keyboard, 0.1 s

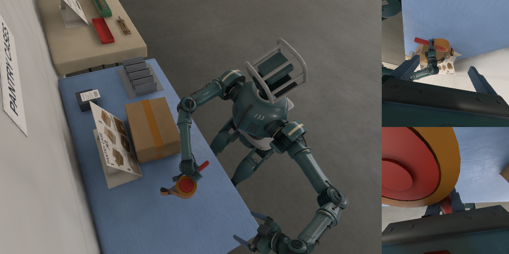R 142 1135 502, 26 94 23, -68 0 74, 22. L 315 913 199, -54 66 51, -67 3 -75, 110. Base. Camera 1240, 9 81 58, 99 -11 0

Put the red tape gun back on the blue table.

R> d1 f17 w1 x21
